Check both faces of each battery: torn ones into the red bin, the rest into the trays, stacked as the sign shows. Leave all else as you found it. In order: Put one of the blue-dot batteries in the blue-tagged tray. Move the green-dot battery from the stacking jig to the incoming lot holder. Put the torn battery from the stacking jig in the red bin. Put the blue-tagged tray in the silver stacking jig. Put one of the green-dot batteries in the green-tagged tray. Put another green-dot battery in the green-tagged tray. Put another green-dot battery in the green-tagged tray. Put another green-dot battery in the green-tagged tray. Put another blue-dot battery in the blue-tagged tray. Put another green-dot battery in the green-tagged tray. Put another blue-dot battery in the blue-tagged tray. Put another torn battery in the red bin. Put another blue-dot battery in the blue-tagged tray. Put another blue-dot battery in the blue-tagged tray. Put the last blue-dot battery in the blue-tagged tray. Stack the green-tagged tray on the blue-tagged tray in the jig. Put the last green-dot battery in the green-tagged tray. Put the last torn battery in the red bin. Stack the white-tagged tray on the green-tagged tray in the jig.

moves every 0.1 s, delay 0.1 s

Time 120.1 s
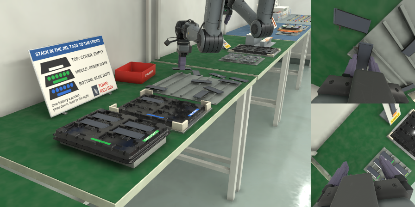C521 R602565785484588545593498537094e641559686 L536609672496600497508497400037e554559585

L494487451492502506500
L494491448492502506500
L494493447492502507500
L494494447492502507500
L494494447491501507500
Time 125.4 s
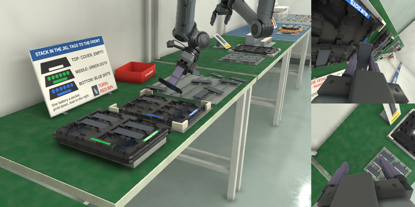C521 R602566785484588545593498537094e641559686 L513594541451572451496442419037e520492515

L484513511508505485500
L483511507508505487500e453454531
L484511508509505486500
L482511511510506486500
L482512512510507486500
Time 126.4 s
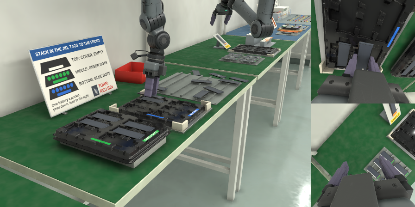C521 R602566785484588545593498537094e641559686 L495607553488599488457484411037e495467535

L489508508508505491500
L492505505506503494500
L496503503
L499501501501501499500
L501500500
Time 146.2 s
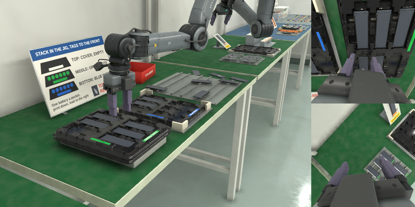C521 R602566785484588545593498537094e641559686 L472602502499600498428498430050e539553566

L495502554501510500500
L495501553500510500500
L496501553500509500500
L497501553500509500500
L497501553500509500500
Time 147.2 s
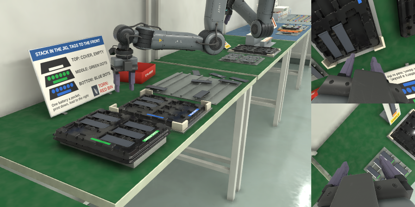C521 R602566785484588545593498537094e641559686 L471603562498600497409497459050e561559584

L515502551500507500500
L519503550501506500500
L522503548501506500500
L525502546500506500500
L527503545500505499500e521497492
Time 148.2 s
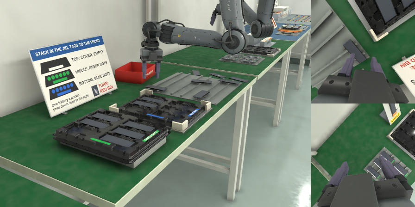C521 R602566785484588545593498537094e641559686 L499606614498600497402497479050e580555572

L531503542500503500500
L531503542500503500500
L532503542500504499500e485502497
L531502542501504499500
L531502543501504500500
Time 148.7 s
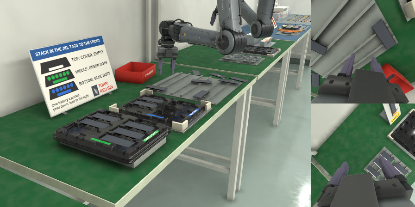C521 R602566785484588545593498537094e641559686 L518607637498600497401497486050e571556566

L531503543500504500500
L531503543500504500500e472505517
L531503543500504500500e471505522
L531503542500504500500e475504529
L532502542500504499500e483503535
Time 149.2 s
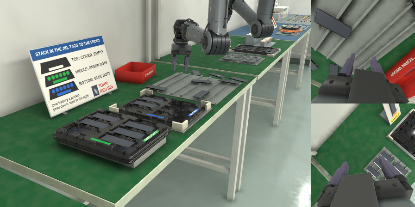C521 R602566785484588545593498537094e641559686 L534609659497600497400497494050e559558573

L532502543500504499500e489502539
L532503543500504500500e495500541
L531502541500503500500e501498541
L526501534500503499500e505497535
L520501526e505497527
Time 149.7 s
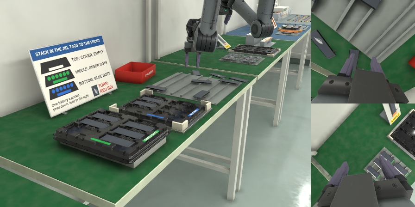C521 R602565785484588545593498537094e641559686 L552610682497600496400497501050e553558595

L511501514501501500500e503498516
L504501505e501499506
Le501500501
L500500500
hold
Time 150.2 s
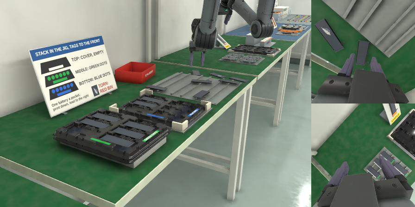C521 R602566785484588545593498537094e641559686 L558611689497600497400497503050e555557603

hold
L500500500
hold
L500501500
L500507500500500499500
L501514500500499498500
L501519500501499497500
L501519501501499498500
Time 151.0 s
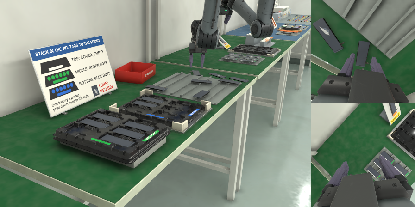C521 R602566785484588545593499537094e641559686 L558615689499600497400499502050e560557603

L500516500
L500511500
L500506500
hold
L499501500
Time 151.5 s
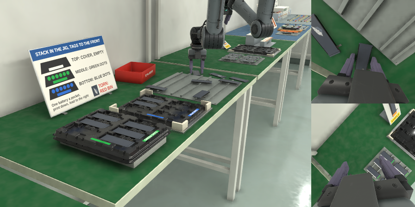C521 R602566785484588545593498537094e641559686 L558621689501600498400501501050e563557603

L499500500500500499460
L500500500500500499460
L501500500500500500460
L501500500500500500460
L500500500500500500490
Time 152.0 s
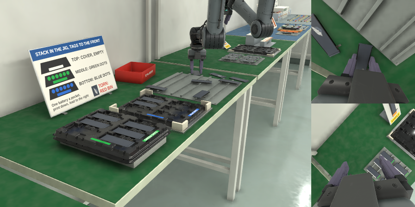C521 R602565785484588545593498537094e641559686 L558621689501600498400501501037e563557603

L500500500500500500490
L500500500500500500490
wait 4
L500491499
L499481496500501500500
L495477482498505500500
L492478467495510499500
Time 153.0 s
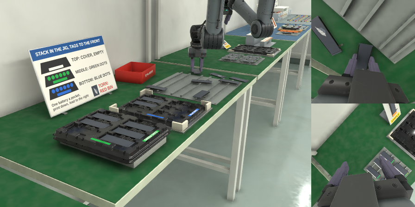C521 R602565785484588545593498537094e641559686 L558616688501600498400501503037e559558600

L489484454493514499500e484502465
L489489448493516498500e488501459
L488493445493516498500e491499459
L488495445492517497500
L488495445492517497500
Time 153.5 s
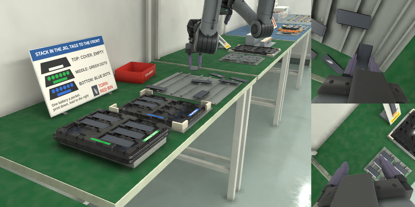C521 R602566785484588544593499537094e641559686 L551609661501599485405506530037e552558578

L488495446492516496500
L487495446492516496500
L488495446492516496500
L488495446493516495500
L488495446493516494500
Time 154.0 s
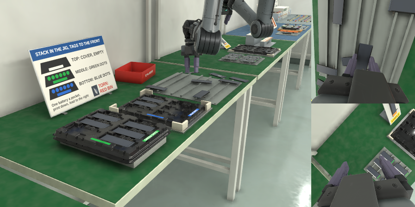C521 R602565785484588544593499537094e641559686 L544606631502596471420519557037e551552555

L488495446492516494500
L488494446492515494500
L488494446493515494500
L488495446493515493500
L488494446492515492500
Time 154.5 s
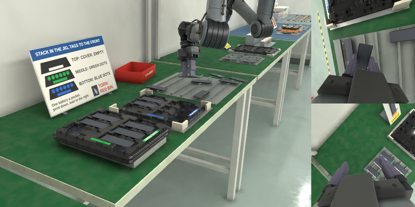C521 R602565785484588545593499537094e641559686 L538603603503591459441534573037e553543539

L487494447492515492500
L487494447493515492500
L488494446493515492500
L488494446492514491500
L488494447492514490500
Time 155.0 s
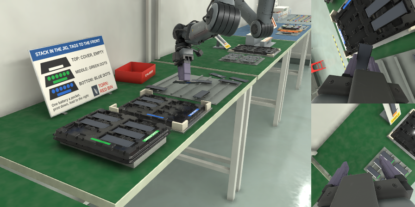C521 R602566785484588544593499537094e641559686 L531600573503584446470552580037e556528522

L488494447493513490500
L488494446493513490500
L488494446493513489500
L488494449493512489500
L491496458494510491500
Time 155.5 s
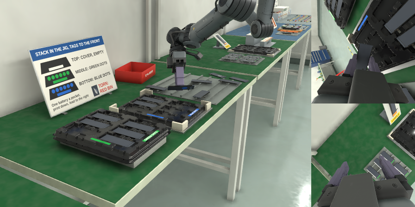C521 R602566785484588544593499537094e641559686 L523596540503575433505566575037e567513512

L494497469495507494500
L496498482497504497500
L498500493499502498500
L500500499
hold
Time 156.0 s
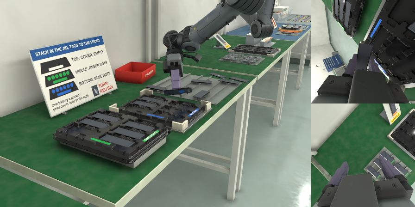C521 R602566785484588545593499537094e641559686 L520594528503570429518570569037e570511511

L500500500
hold
L499501501
L495502502503501500500
L490504504506502499500
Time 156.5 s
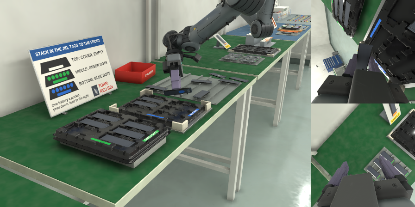C521 R602566785484588545593498537094e641559686 L520595529503571429519569570037e570511511

L484507506510503497500
L478509508513505497500
L476510509514505497500
L474510510515506497500
L473510510515507498500
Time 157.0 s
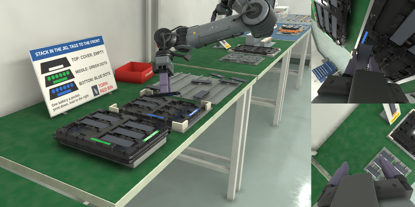C521 R602566785484588545593498537094e641559686 L509599533503585447528550582037e586528526

L474510510515507499500
L474510510515506499500
L474510510515507498500
L474510510514507499500
L474509510514507499500
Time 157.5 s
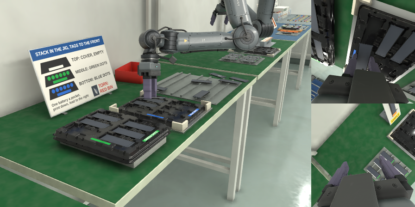C521 R602565785484588545593498537094e641559686 L493605539501597477541521589037e581554568

L475509510514507499500
L477508509514506500500
L483505507510505501500
L489503505506503501500
L494502502503501500500
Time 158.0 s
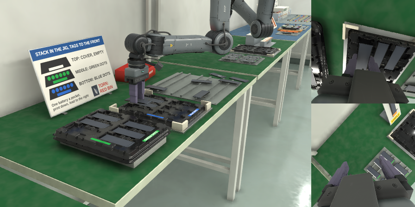C521 R602565785484588545593498537094e641559686 L483609544500600499551501586037e564559584

hold
hold
hold
L500500500501500500500
hold
hold
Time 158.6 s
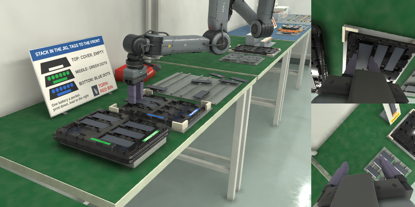C521 R602566785484588545593498537094e641559686 L482609544500600500551500586037e562559585

hold
hold
hold
L500504500
L501509500
L501510500
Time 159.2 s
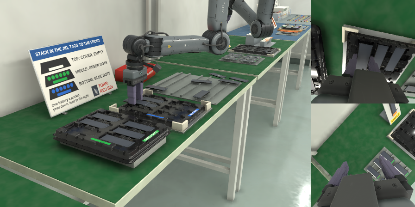C521 R602566785484588545593498537094e641559686 L482611544500600500551500586037e562559585

L500509500
L500508500
L500506500
L500503500
L500501499499500500510
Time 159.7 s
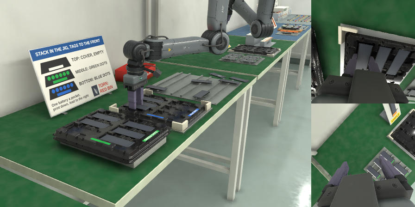C521 R602565785484588545593498537094e641559686 L482615544500600500551500586037e562559586

L500501499500500500507
L500500500500500500500
hold
L500500500
hold
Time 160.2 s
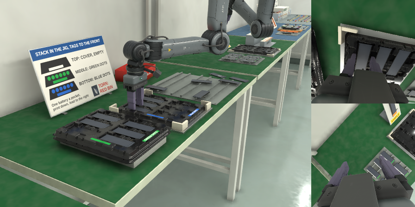C521 R602566785484588545593498537094e641559686 L482615544500600500551500586044e562559586

hold
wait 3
L500492502
L499483507500500500506
L498482523500498500500
L498486539500497500500
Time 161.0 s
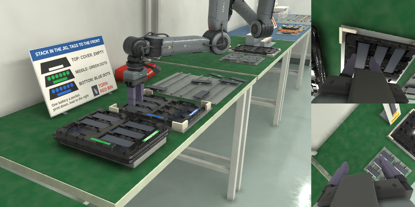C521 R602566785484588545593499537094e641559686 L482610548500600500549500587044e564559585

L498490549500497500500
L498493552501496500500
L498494552501496500500
L501495552500497500500
L509496552500497500500
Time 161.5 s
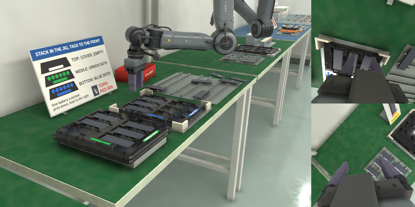C521 R602566785484588545593498537094e641559686 L481605577500600499544501590050e571558582

L517497550501496500500e513497488
L524498547501496500500
L530499543501497500500
L536500538501497500500
L539501535500497500500
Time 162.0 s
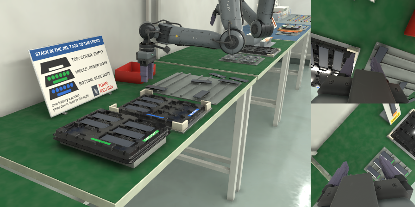C521 R602565785484588545593498537094e641559686 L496604602500600500537500593050e581555573

L541502532500497500500
L543502529501497500500
L545502527501498500500
L546502526500498499500
L546502526500497499500
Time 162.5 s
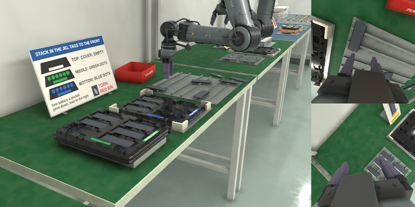C521 R602566785484588545593498537094e641559686 L521606618500600499532501595050e584549555

L545502526501498500500
L546503526501498500500
L546503527501498500500
L544502526501498500500
L542502525500497499500
